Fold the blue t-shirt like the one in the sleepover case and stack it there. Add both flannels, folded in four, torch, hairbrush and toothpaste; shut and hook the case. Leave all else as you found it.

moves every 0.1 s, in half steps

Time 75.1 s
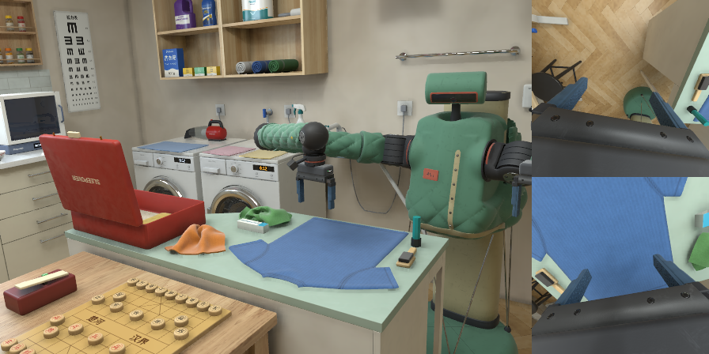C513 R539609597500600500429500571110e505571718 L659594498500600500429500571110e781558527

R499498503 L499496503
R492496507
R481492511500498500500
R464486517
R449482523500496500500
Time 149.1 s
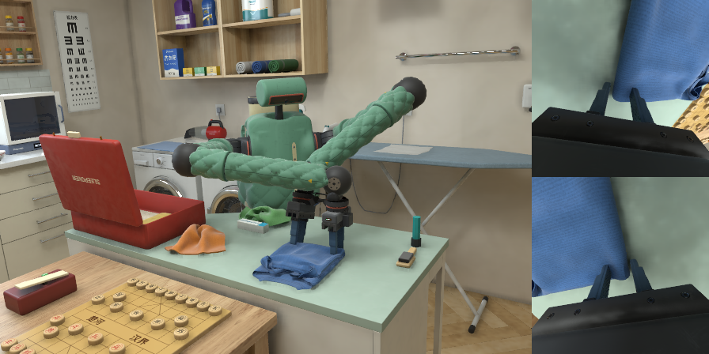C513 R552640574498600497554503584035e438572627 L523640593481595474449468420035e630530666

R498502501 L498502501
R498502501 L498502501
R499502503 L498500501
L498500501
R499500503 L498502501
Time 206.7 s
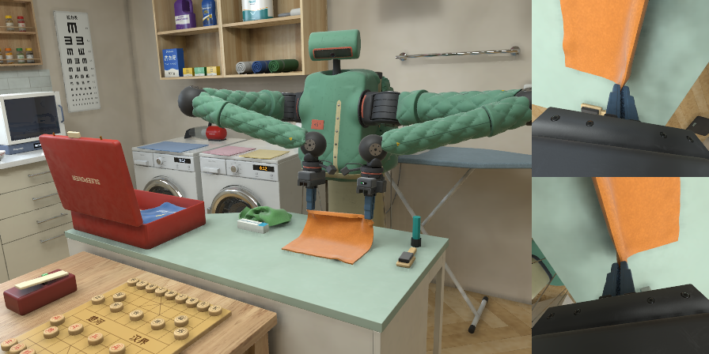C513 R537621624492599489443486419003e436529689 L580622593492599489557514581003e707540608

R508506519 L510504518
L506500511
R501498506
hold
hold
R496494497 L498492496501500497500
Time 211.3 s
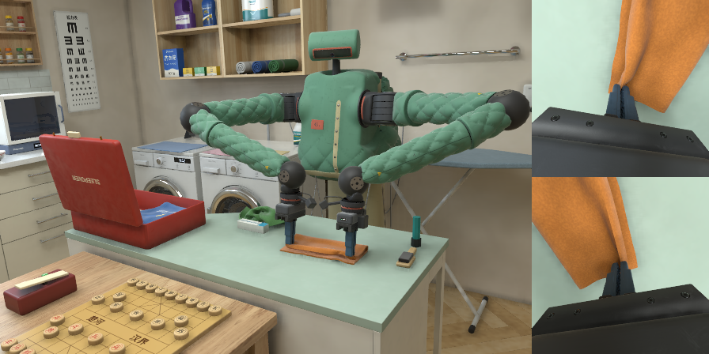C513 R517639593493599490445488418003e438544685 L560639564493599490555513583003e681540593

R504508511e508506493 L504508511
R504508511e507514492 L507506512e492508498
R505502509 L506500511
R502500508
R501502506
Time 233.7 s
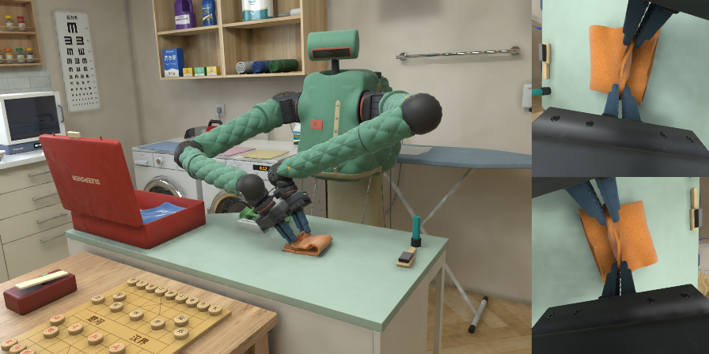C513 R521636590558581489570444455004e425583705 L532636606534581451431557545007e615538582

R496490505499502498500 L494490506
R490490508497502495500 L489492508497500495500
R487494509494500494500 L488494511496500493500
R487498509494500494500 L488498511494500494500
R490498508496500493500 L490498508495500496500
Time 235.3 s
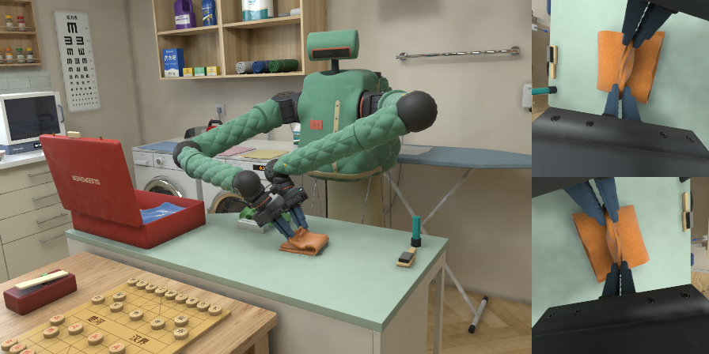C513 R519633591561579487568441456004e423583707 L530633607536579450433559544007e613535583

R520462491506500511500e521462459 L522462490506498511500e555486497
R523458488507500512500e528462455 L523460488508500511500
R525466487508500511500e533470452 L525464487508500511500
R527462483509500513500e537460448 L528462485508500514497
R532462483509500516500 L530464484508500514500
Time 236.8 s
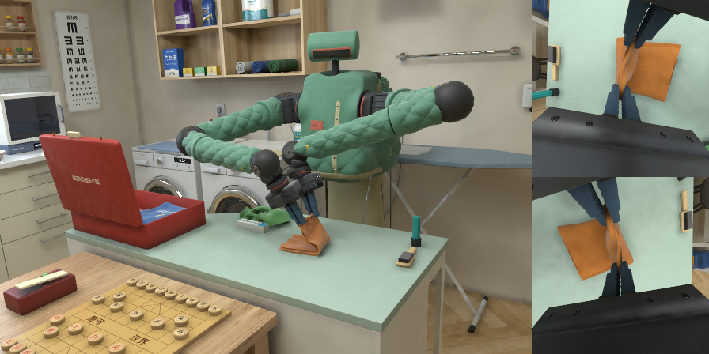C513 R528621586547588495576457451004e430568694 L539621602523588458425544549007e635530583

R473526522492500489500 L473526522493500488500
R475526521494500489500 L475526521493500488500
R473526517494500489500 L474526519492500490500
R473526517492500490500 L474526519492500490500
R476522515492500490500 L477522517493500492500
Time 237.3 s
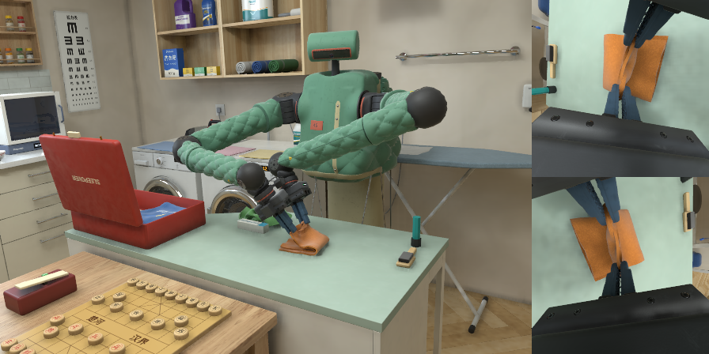C513 R520629591557582490570445455004e424578705 L531629607533582452430555545007e617534582

R482520517495500491500 L479520516495500491500
R483516514496500493500 L483518514496500493500
R484516513494500494500e494524519 L484516513496500493500
R485512510 L488512511
R489508508498502496500 L490508510498500496500
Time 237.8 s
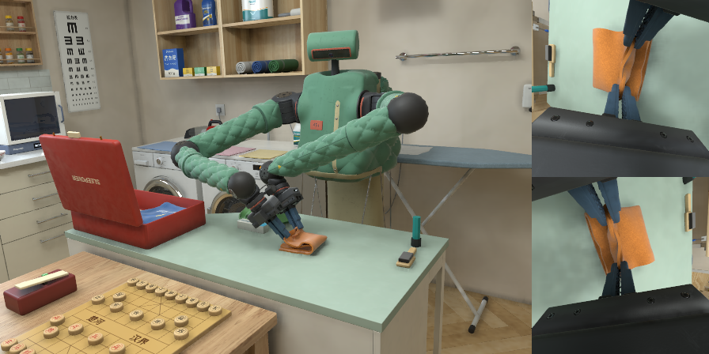C513 R516634594561578487567440457004e420584712 L526634610537578449433560543007e606537583

R495506507 L493506508
R496504505499500498500 L496502505499500498500
L497500504
hold
hold
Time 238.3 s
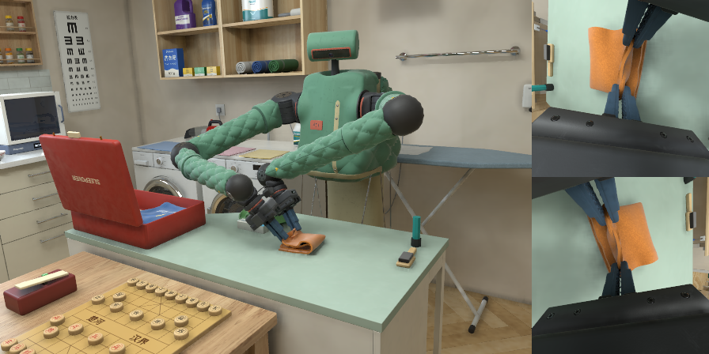C513 R514636594562577486566438457004e420585713 L525636611538577449434561543007e603538584

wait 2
R501496502499500498523 L503494501497500499520
R501494502
R497494504 L497494504
R494492506 L495492507
R488492511 L488490511e481500503
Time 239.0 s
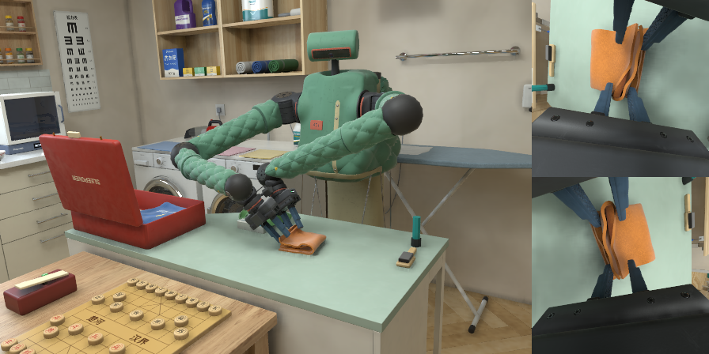C513 R514635595563576486566438457027e419585714 L524635611538576448434562542027e602538584

R482490517 L481490515e475498505
R475486521501500502500 L475488521501500502500e473502505
R473482522502500504500 L471484523502500504500e475504505
R476484518503500505500 L476482518502500504500e481502503
R480486513503500505500 L483486514502500504500
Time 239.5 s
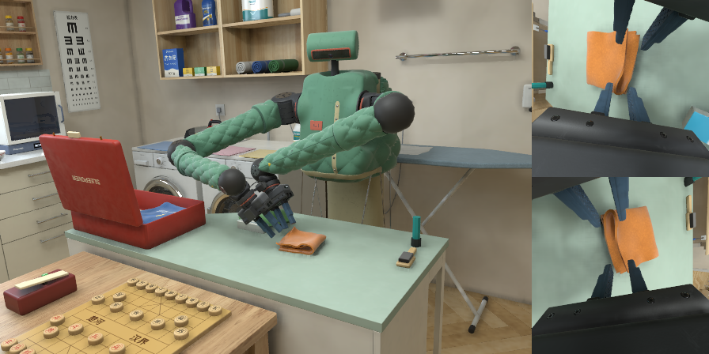C513 R507632599561578486567440457027e415583718 L518632615537578449433560543027e597536585

R490486508504504507500 L491490512502500504500
R496478500503510510500 L499486507503500505500
R498472496502516517500e501454481 L507482508506500506500
R496468493504522523500 L510480510507498508500
R496462493505524525500 L508478511507498508500
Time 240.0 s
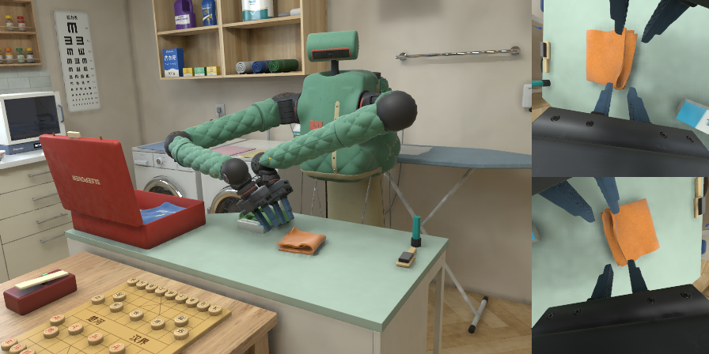C513 R505627599550585483568450447027e414572717 L518629618533581452430555545027e600535585

R496464493506524524500 L508478511507498508500
R494462494507524526500 L508476510507498508500
R494464494507522526500 L508478510507498508500
R494466494505524522500 L508478511507498508500
R497470495506528519500 L509478513507500508500
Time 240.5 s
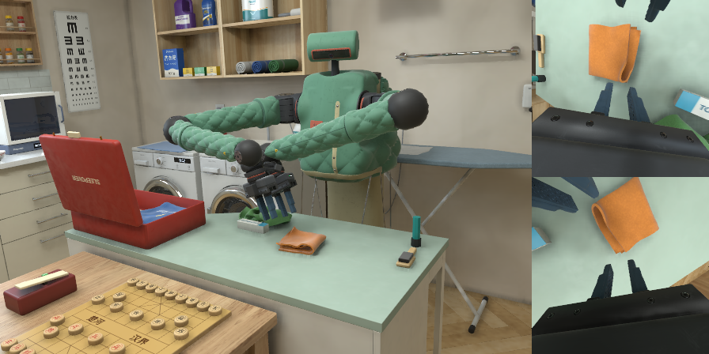C513 R503618597526594480564468430027e416557710 L519623620528586458425547547027e607534584

R500476496508530514500e521460468 L510478510507498508500
R504480495508532510500e520468471 L510478510507498508500
R507488496507532505500e520486471 L511480512507498508500
R507494496508532502500 L513480511507500508500
R506496494507534501500 L515480510507500508500
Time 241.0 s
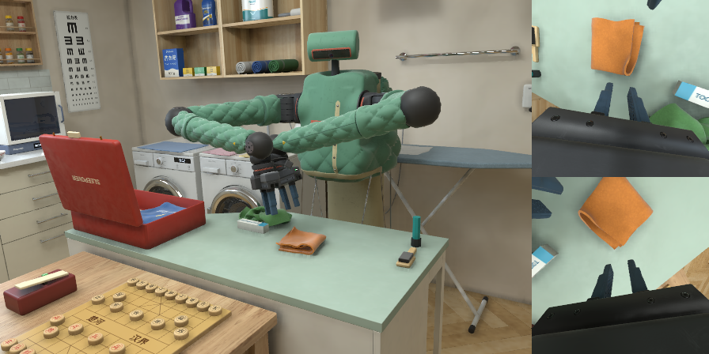C513 R504615595513597481543478413027e420548704 L523618622522590463422539549027e615533583

R508494493507534501500 L516482509507500508500
R507494496507534501500 L519484510507500508500
R507494496507534501500 L521484509508500507500
R507496496507534501500 L524484510508500507500
R507494496507532501500e522494474 L525484509507500505500
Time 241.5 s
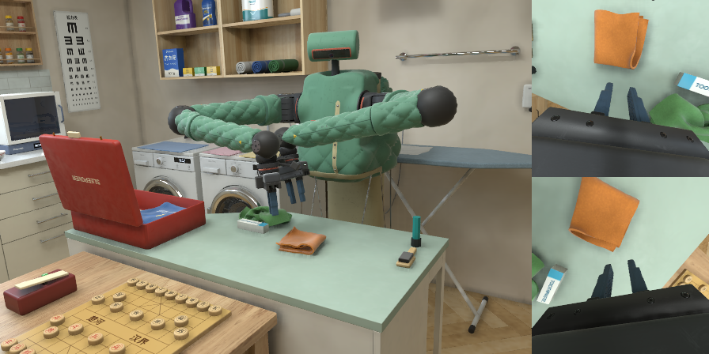C513 R506614593507599485514484402027e424547699 L528615624515594470419530551027e626533582

R507494496507532501500 L527488508506500506500e541502500
R507494496507534501500 L526490506506500506500
R508494498506534499500 L526490506506500506500
R507496496506534499500 L528492505507500505500
R507494496507534501500 L528490505507502505500
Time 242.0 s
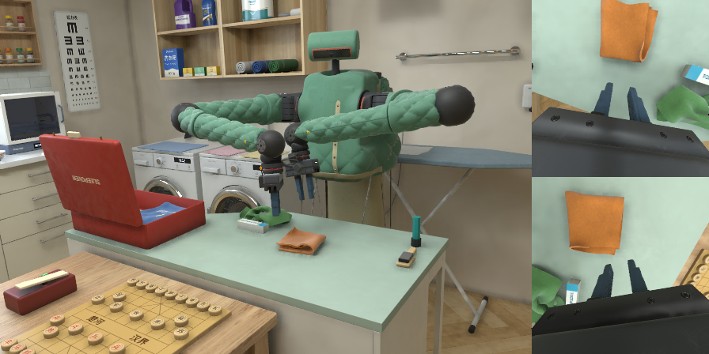C513 R508614591503599490483491402027e428544695 L535613625510596475418522553027e639533583

R509494495507532501500 L528490505507502505500
R507494496507534501500 L528490505506500506500
R507494496507534501500 L529492507506500506500
R508494498507534501500 L529492507507502505500
R511496499506534499500e521504480 L528490505507502505500
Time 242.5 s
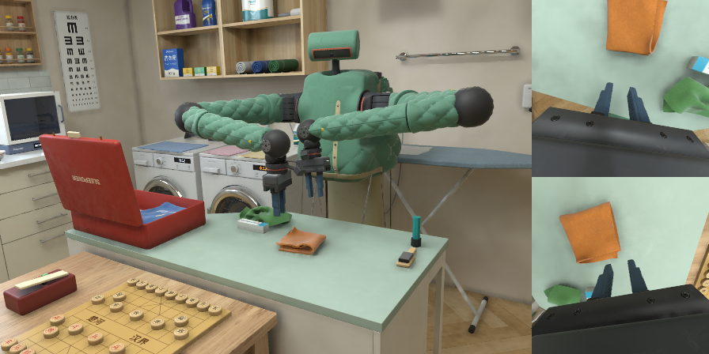C513 R511613589500600497454497411027e432544690 L543611626505598481418514555027e652535584

R511498499504534500500e522498479 L526490506506502506500
R513498500503534501500e524504478 L528490505506500506500e545508512
R516500500502532504500e521510480 L528490505506500503500e549504510
R519502501501534502500e522506479 L528490505506502503500
R520506503499534503500e522508479 L528494505505500504500
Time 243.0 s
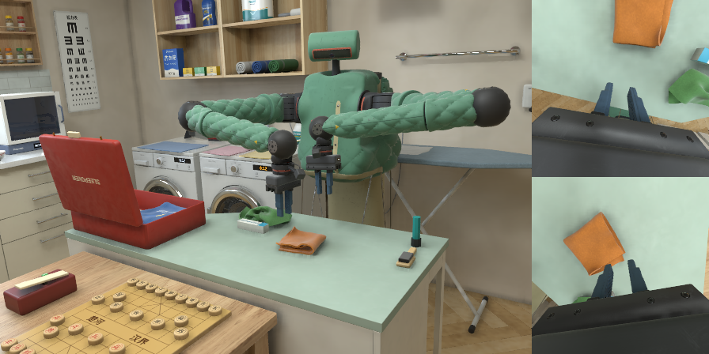C513 R514613589499600499431499427027e436542687 L550609626500599486418508556027e665536587

R520504503499534503500e522508479 L529492503505500504500
R520502503499534503500 L528492501506502503500
R520504503499536503500 L530492500
R520504503499534503500 L530492500504500503500
R518504504499534503500 L529492498504500503500
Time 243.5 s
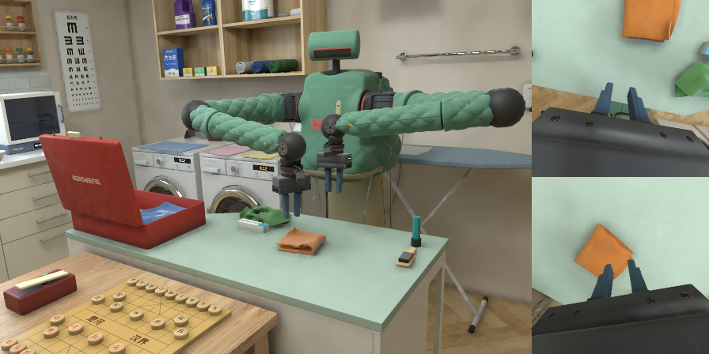C513 R519615589496600500412496453027e440542684 L557608626497600491418503557027e678538592

R520504503499534503500 L529494495504500500500
R520504503500534504500 L529494495
R520502503500534504500e527504478 L529494495502500499500
R520502503499534503500e527502478 L529494495502500499500
R520502503497534504500e523504483 L528494494504500498500
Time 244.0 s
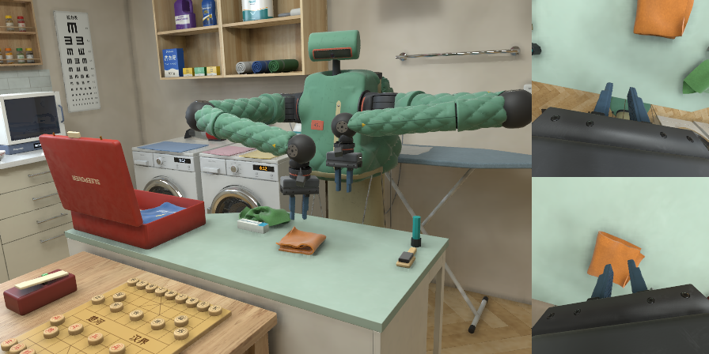C513 R524617589493600502402493482027e444542680 L565607624497600494418501557027e689540596

R520504503499534503500e527510478 L528492494
R520504503499534503500e527512478 L527494492504500498500
R520502503499534503500e524506482 L527494492
R521506505499534503500 L528496494501500497500
R520504503499534503500 L530494493501500497500
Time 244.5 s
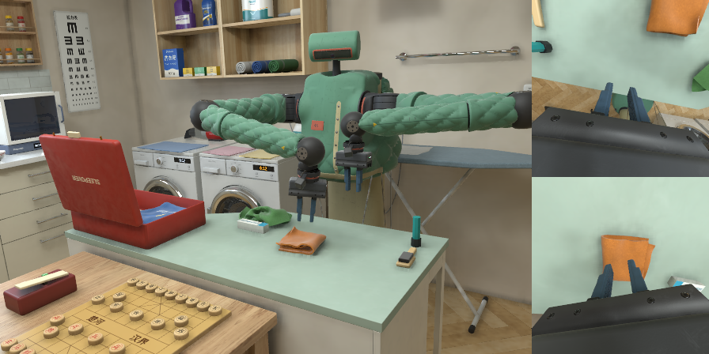C513 R530619589491599504401490514027e449542677 L573606621498600497418500557027e698541601

R520502503499534503500 L527492492502500499500e528502519
R520502503499534503500 L527494492502500499500e531500519
R521502505499534503500 L528494494502500499500
R518504504500534504500 L528496494503500496500
R515502503499528503500 L522494495
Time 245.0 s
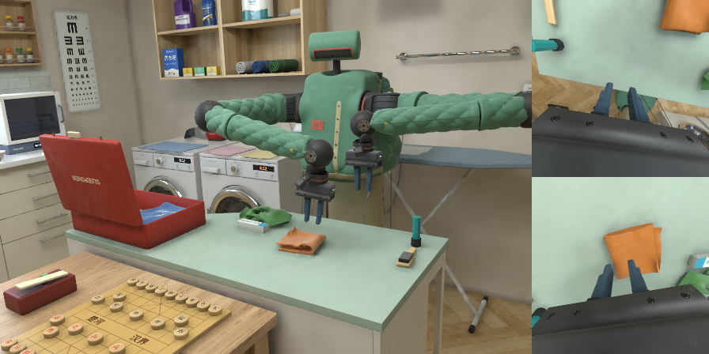C513 R536620589489599507412487546027e454542673 L582605618500600499418500558027e706542607

R513502502498518501500 L516494496
R506500503498510501500
hold
R499496503500500500500
hold
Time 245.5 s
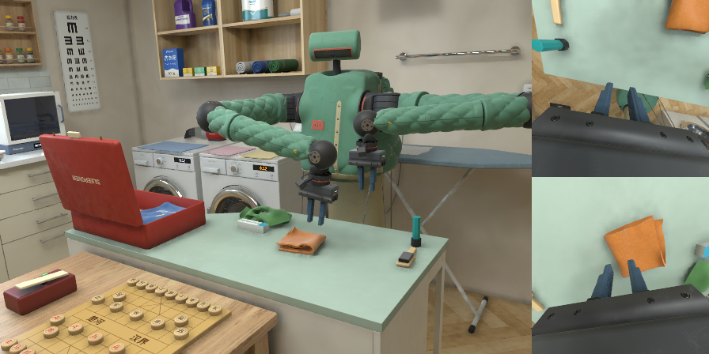C513 R538621589489599507417487554027e455543673 L584605618500600499418501558027e708542608

R499498503500500500514
R500506504500498500500
R500514504
R498524505500496500500
R498532505501494502500
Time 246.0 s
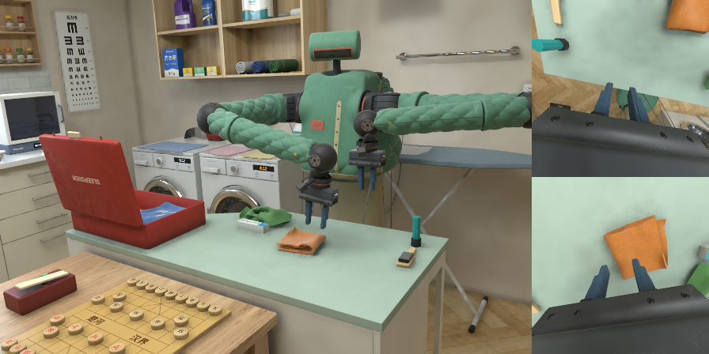C513 R538625589489599507416487553041e455545672 L584605618500600499418501558027e708542608

R498542508501492502500e515524490
R500550509501490502500
R498546508501490502500
R499540507500492500500
R498526505498496501500
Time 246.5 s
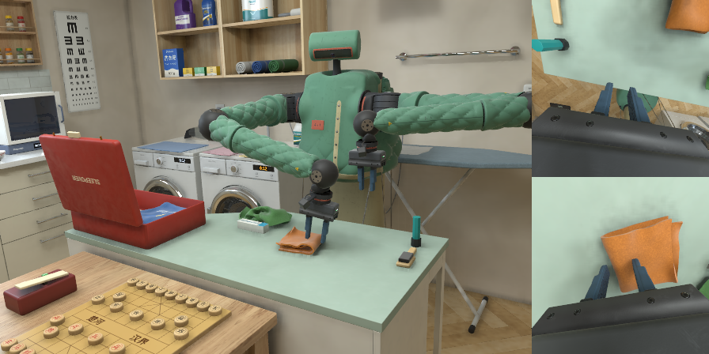C513 R537637590487599508412485546041e456550672 L584605618500600499418501558027e708542608

R498520505
R500508504500498500500
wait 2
R499498503
hold
R499500503
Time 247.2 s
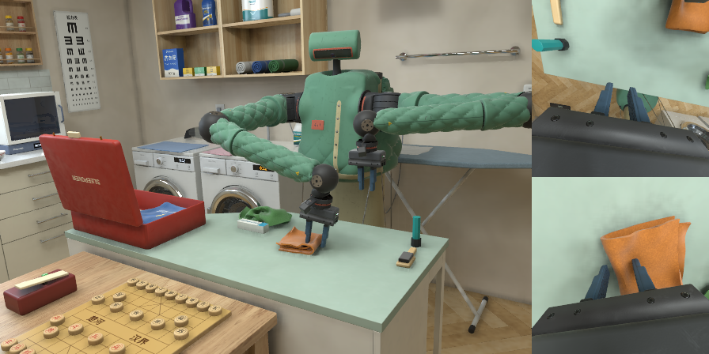C513 R537640591486599507412485545041e456552672 L584605618500600499418501558027e708542608

hold
R499500503
hold
R499500503
R499500503
hold
R499500503
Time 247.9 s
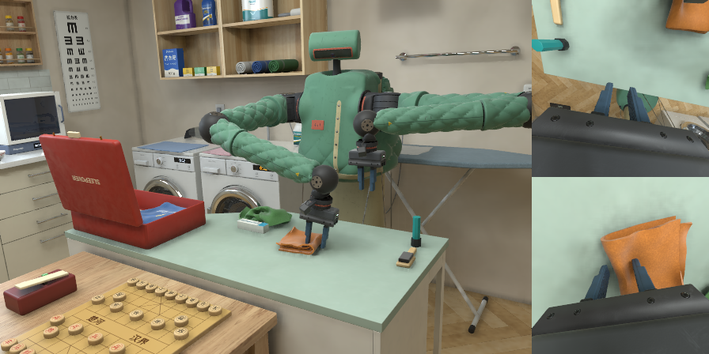C513 R537640591486599507412485545041e456553671 L584605618500600499418501558027e708542608

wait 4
R497500504
hold
hold
R499500503
hold
hold
hold
R499500503500500500497
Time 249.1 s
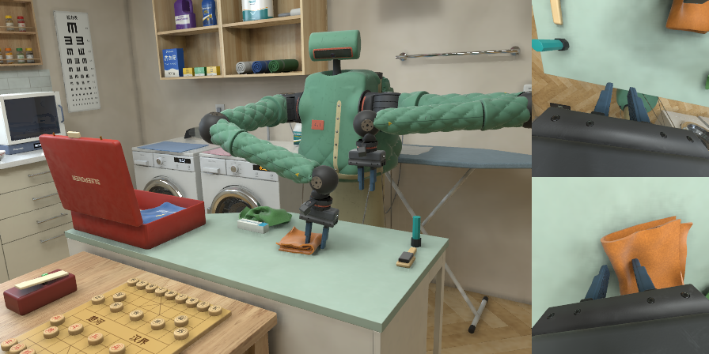C513 R537641591486599507412484545041e456553672 L584605618500600499418501558027e708542608

hold
hold
R500500504500500500497
hold
R501500502499500498497
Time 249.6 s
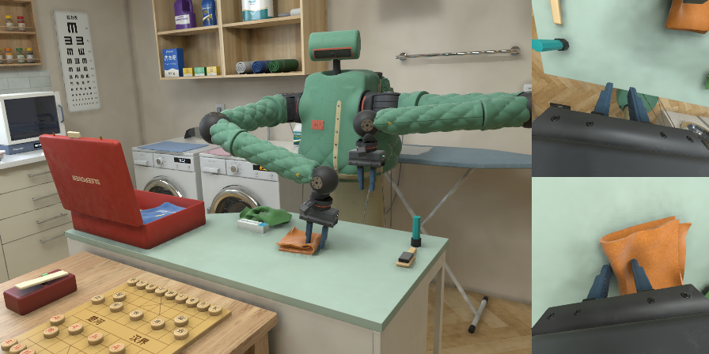C513 R537641591486599508412484545034e456553671 L584605618500600499418501558027e708542608

hold
R499500503499500498497
hold
R502500504500500500497
hold
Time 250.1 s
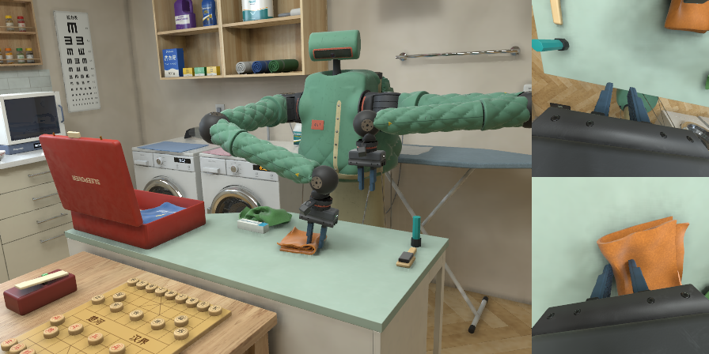C513 R537641591486599508412484545029e456553671 L584605618500600499418501558027e708542608

R501502502499500498497
hold
R499500503499500498497
hold
R501500502500500500497
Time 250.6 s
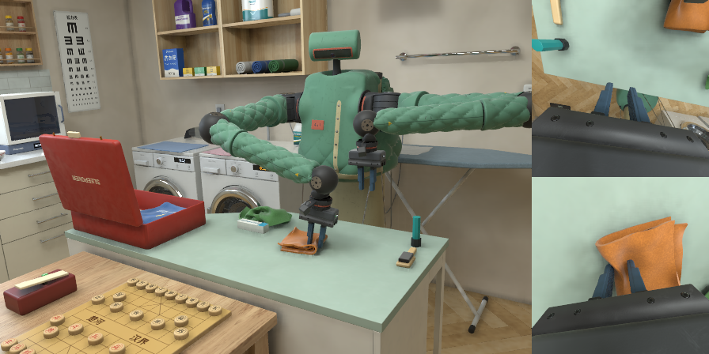C513 R537641591486599508412484545023e456553672 L584605618500600499418501558027e708542608

hold
R502502504497500499497
hold
R500500504499500498497
hold
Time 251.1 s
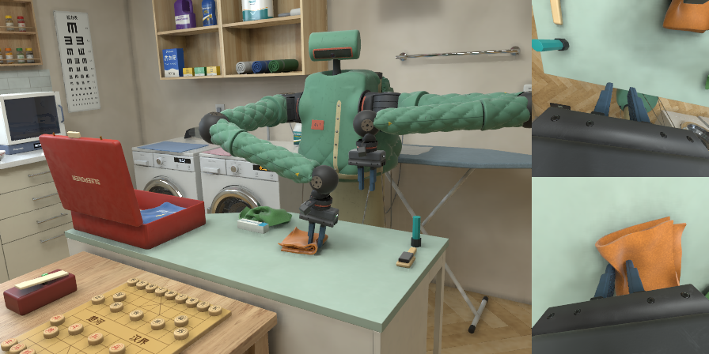C513 R537641591486599507412484545021e456553672 L584605618500600499418501558027e708542608

R499502503500500500497
hold
R501500502500500500497
hold
R499502503
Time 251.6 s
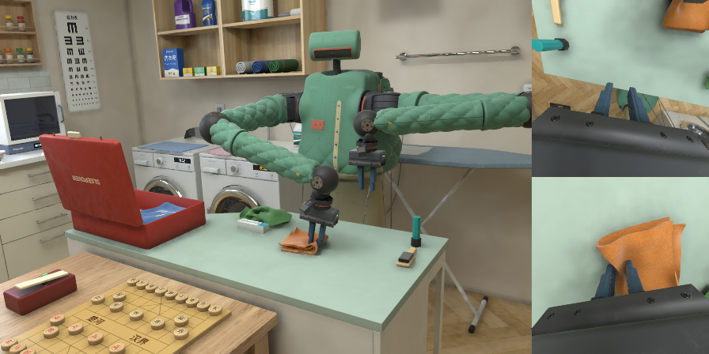C513 R537641591486599507412484545019e456553671 L584605618500600499418501558027e708542608

R500502504499500498497
hold
hold
hold
R499500503
hold
hold
R499502503
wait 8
R499500503500500500492
hold
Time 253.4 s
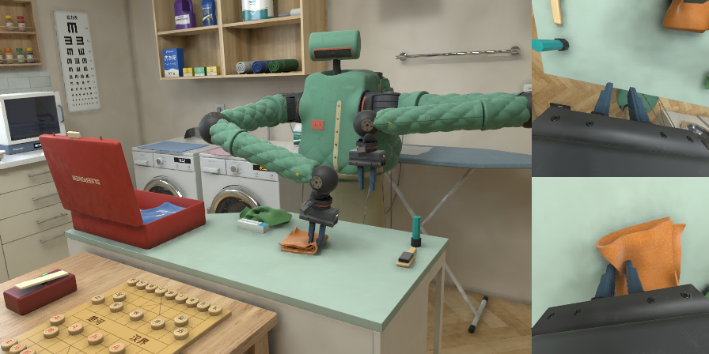C513 R537640591486599507412484545019e456553671 L584605618500600499418501558027e708542608

hold
R499502503500500500493
hold
hold
R497492506499500498500
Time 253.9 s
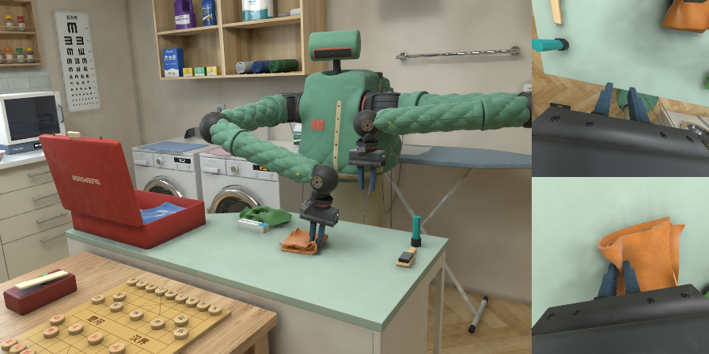C513 R537640591486599508412484545013e456553671 L584605618500600499418501558027e708542608

R495480507499500498494
R492466507499500498500
R490452508498500496500
R490436510495502496500
R488424511495502496496e483470511
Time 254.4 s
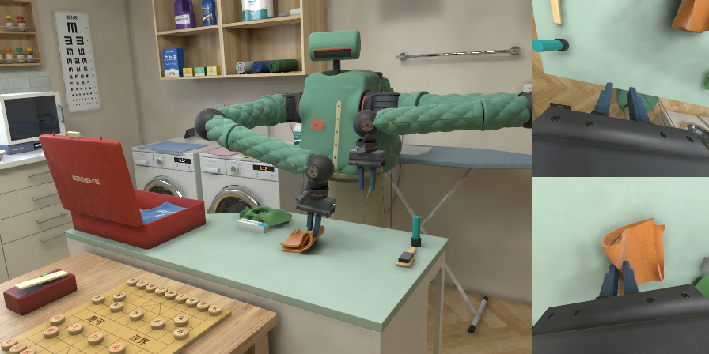C513 R535631592489599506412487546010e452549674 L584605618500600499418501558027e708542608

R480408513497502495500e477460517
R475402516499502494500e475456521
R460402519497504495500
R449412523497504495500
R433422528497504495500
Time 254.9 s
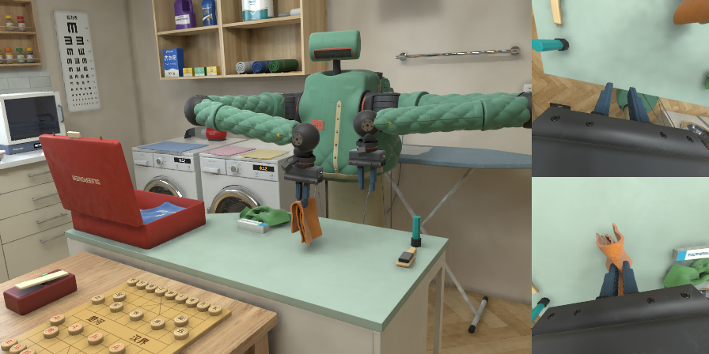C513 R527607596494600503413493548009e441536683 L584605618500600499418501558027e708542608

R425436530498504496500
R417446532498504496500e447482554
R409452534e446482559 L501498502
R408460537500504496500e447490561
R409460534
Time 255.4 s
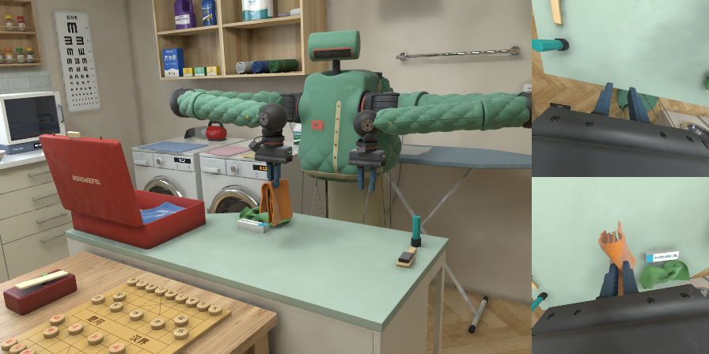C513 R504594604497600501414497551009e425530701 L584605618500600499418501558027e709542609

R409462534499504498500
R407462535499504498500
R406466536498504496500
R404468537e461498562
R404474537499502498500e464498563
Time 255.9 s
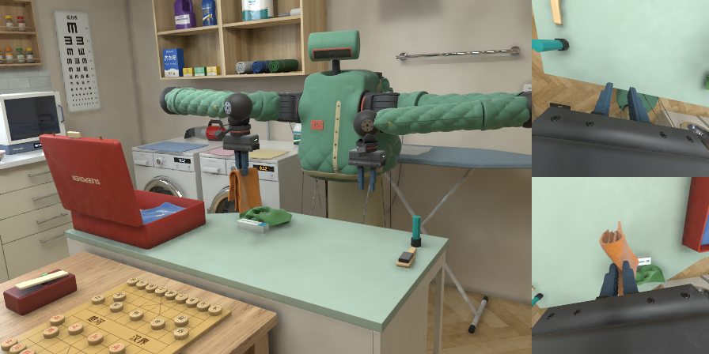C513 R480585613500600500415499553009e412529719 L584605618500600499418501558027e709543609

R403478535499504498500e467500561
R403486535
R399488537
R402494538500502500500
R402496538e477510554
